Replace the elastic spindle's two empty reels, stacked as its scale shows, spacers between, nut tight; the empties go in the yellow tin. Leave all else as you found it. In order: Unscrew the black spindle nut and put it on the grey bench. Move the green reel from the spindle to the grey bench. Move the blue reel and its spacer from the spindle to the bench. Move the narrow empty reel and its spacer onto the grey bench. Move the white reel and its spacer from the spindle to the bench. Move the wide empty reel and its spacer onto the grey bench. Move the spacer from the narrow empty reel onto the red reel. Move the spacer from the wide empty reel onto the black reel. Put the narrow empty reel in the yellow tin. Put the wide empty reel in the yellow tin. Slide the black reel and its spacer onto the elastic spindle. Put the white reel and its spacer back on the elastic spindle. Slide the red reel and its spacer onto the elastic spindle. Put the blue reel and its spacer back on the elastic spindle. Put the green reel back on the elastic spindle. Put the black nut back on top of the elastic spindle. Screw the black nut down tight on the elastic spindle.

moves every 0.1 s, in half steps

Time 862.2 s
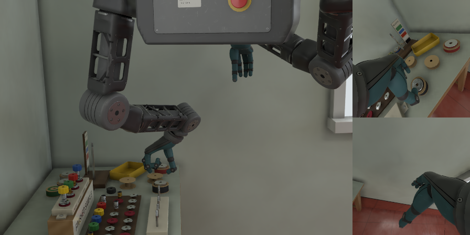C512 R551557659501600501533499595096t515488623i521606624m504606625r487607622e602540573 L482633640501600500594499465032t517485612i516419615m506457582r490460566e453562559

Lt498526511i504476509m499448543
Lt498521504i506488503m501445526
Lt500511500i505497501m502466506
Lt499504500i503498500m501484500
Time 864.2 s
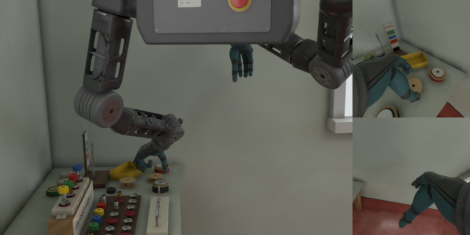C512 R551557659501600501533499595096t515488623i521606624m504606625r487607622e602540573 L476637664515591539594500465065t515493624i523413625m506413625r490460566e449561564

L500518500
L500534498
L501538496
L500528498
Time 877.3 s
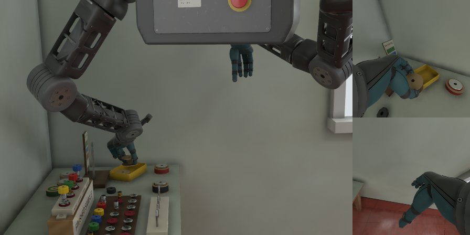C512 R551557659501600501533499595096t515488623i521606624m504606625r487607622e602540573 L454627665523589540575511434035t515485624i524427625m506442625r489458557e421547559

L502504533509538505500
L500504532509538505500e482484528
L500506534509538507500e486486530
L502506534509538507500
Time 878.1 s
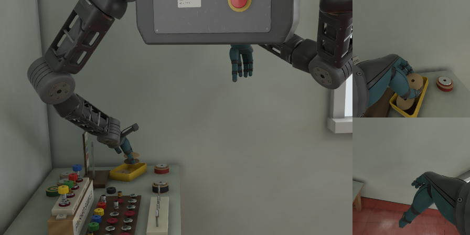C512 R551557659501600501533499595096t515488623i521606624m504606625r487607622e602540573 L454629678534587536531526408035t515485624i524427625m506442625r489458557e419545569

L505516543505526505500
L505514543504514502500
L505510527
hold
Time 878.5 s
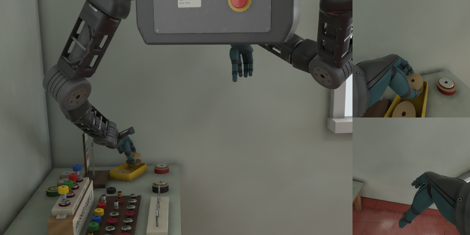C512 R551557659501600501533499595096t515488623i521606624m504606625r487607622e602540573 L455632687537587534516530406035t515485624i524427625m506442625r489458557e427550575

hold
hold
L502500502499498506500
L500502502498498512500t500493500i499503499m500503500
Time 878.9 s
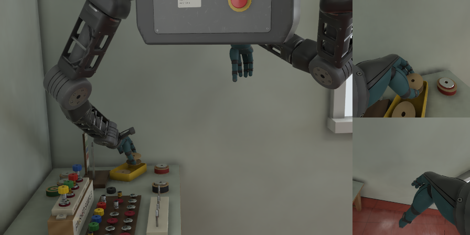C512 R551557659501600501533499595096t515488623i521606624m504606625r487607622e602540573 L455633688535587533516530406035t515485624i524427625m506442625r489458557e427549575

L501500504498496516500
L500504502498496516500e475470535
L500514500496496514500
L498522500497496510500
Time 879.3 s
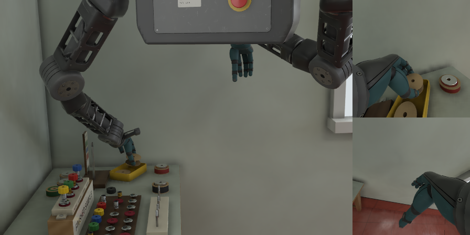C512 R551557659501600501533499595096t515488623i521606624m504606625r487607622e602540573 L455634688525591533515530406035t514485624i523427625m506442626r489458557e423544581

L500530500
L500534500500500502500t501494500i500502500m500502500
L502524500t500498500i500501500m500501500
Lt500501500i500499500m500499500
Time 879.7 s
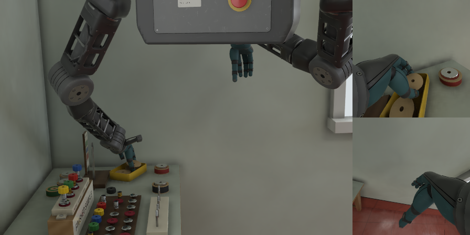C512 R551557659501600501533499595096t515488623i521606624m504606625r487607622e602540573 L455640688523592532515529406036t514485625i523427625m506442626r489458557e429548581

Lt500503500i500497500m500497500
L498500500t500504500i500495500m500495500
Lt501512499i500486500m500477499r500501504
Lt501510499i500491500m499474499r500501505
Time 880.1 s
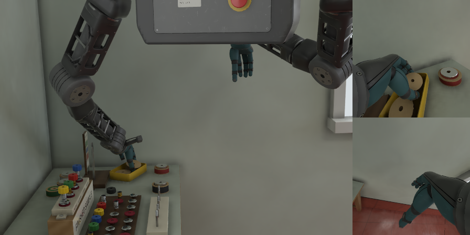C512 R551557659501600501533499595096t515488623i521606624m504606625r487607622e602540573 L455640688523592532515529406050t514491625i523420625m507433625r489458558e429549581

Lt501502500m499471497r500501506
Lt500496500m500490500r501501505
Lt500495500m500501501
Lt500497500
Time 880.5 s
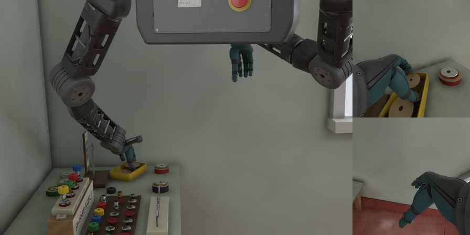C512 R551557659501600501533499595096t515488623i521606624m504606625r487607622e602540573 L455640688523592532515529406065t515493624i523415625m506411625r490460565e429549581

Lm500504500r500500501
Lm500502500
L500496498t500502500i500498500m500499500
L503476492
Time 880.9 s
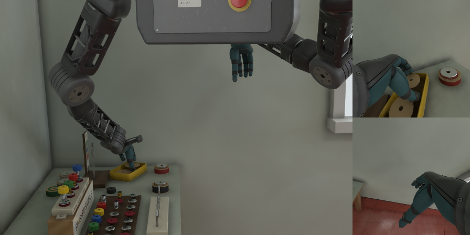C512 R551557659501600501533499595096t515488623i521606624m504606625r487607622e602540573 L455640688523592532516529406063t515492624i523415625m506414625r490460566e429548581

L509458479500498500500
L522462458499488496500
L534476440497476492500
L536488436495468489500
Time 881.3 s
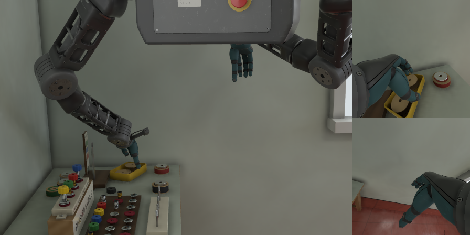C512 R551557659501600501533499595096t515488623i521606624m504606625r487607622e602540573 L460632678522591534527527408065t515493624i523413625m506413625r490460566e419543577

L529490445495466489500
L524492453495464489500
L526494455493464489500e512516471
L524496457493464489500e515518474
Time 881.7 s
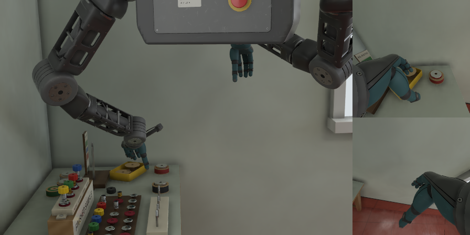C512 R551557659501600501533499595096t515488623i521606624m504606625r487607622e602540573 L465631669521591536549522416065t515493624i523413625m506413625r490460566e420546570

L522496458495464489500e520520472
L523498459495464489500
L525498459495466489500
L523498459495466489500
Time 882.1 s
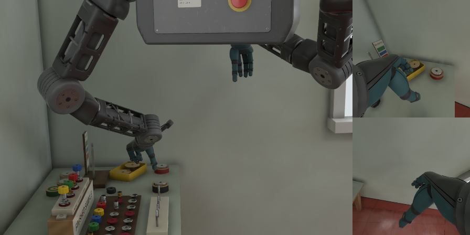C512 R551557659501600501533499595096t515488623i521606624m504606625r487607622e602540573 L470630660519591538573513433065t515493624i523413625m506413625r490460566e425550563

L524498457495464489500
L526500453495464489500
L528502451495464489500
L531504448493466489500
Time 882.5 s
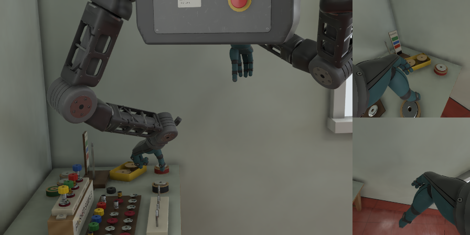C512 R551557659501600501533499595096t515488623i521606624m504606625r487607622e602540573 L476630650516591539589504454065t515493624i523413625m506413625r490460566e434555556

L532508442495468491500e540516469
L529514447497480494500
L523518459
L513514477
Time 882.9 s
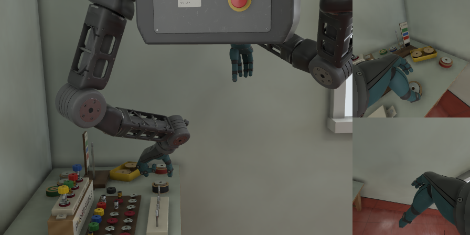C512 R551557659501600501533499595096t515488623i521606624m504606625r487607622e602540573 L481633641515591539594500465065t515493624i523413625m506413625r490460566e440558550

hold
L500500500
hold
L500502500
L500516500
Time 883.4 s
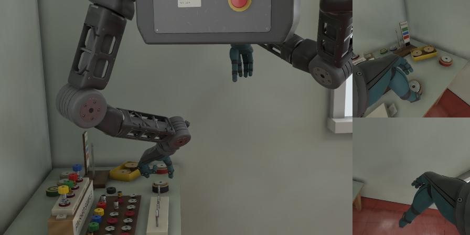C512 R551557659501600501533499595096t515488623i521606624m504606625r487607622e602540573 L481634640515591539594500465065t515493624i523413625m506413625r490460566e441558550

L500530500
L500538498
L502536498t500494500i500506500m500505500
L502526500
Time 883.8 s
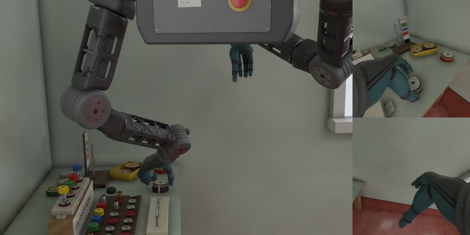C512 R551557659501600501533499595096t515488623i521606624m504606625r487607622e602540573 L481641639515591539594500465063t515492624i523415625m506414625r490460566e443559551

L500516500t500494500i500506500m500505500
L500510500t500495500i500505500m500505500
L500508498t500496500i500505500m500505500
Lt500501500i501500500m500505500
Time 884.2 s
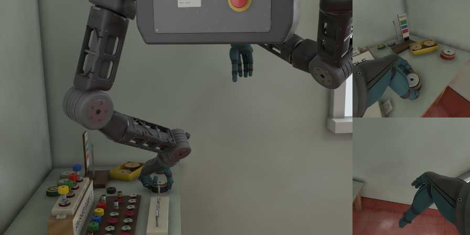C512 R551557659501600501533499595096t515488623i521606624m504606625r487607622e602540573 L481643640515591539594500465052t515487624i524421625m506420625r490460566e444559551

L500500500t500498500i500501500m500501500
L500498500t500493500i500503500m500502500r500500499
L500494500t500487499i499505500m500503499r500500497
L500490500m500504499
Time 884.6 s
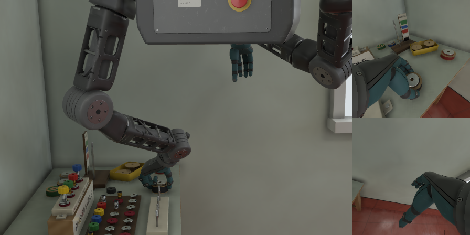C512 R551557659501600501533499595096t515488623i521606624m504606625r487607622e602540573 L481643639515591539594500465051t515487624i524421625m506421625r490460565e444559551

L500486500t501488498i499507499m500506498r500500497
L500480500t501488499m500507499r500500497e490498501
L500476500e488496500
L498482502r500500497
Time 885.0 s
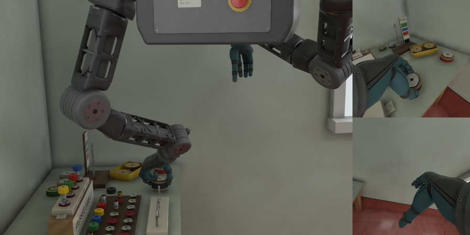C512 R551557659501600501533499595096t515488623i521606624m504606625r487607622e602540573 L482640639515591539594500465049t515486624i524422625m506421625r490460561e442559551

hold
Lr500499497
hold
L500496500
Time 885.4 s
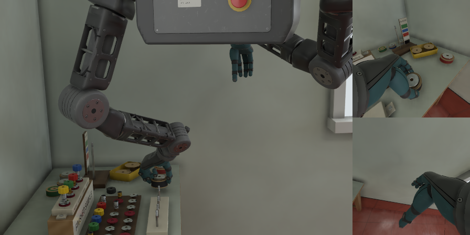C512 R551557659501600501533499595096t515488623i521606624m504606625r487607622e602540573 L481638639515591539593500465049t515486625i524422625m506422625r490459557e442558551

L492482503r500499499
L477466509
L451452520500498500500
L432444527r499499499e443476503
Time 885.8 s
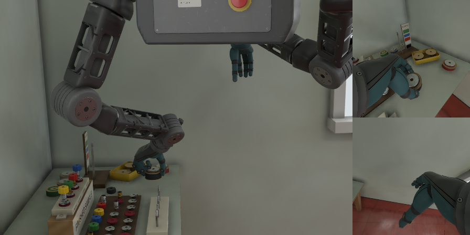C512 R551557659501600501533499595096t515488623i521606624m504606625r487607622e602540573 L476632641515591539594500465049t515486625i524422625m506422625r490458557e437556550

L421440530e437468506
L418440530498500502500e437464506
L418442530e441464506
L417444532e443462507
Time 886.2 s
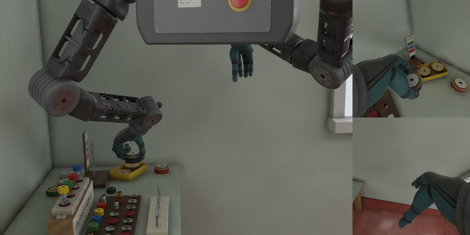C512 R551557659501600501533499595096t515488623i521606624m504606625r487607622e602540573 L460619647514591538594500465049t515486625i524422625m506422625r489457556e424549551

L417444532e444458509
L417444534498500502500
L415446533
L415450533
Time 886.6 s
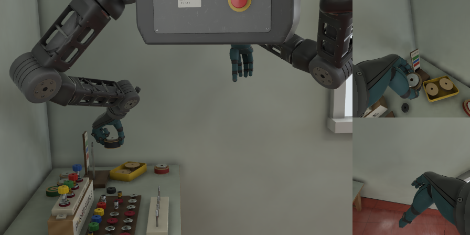C512 R551557659500600501533499595096t515488623i521606624m504606625r487607622e602540573 L440606655514592537594500465049t515486625i524422625m506422625r489457556e413540552

L411456531e456454510
L415464531498498500500e460456511
L432486526e476472511
L456508516
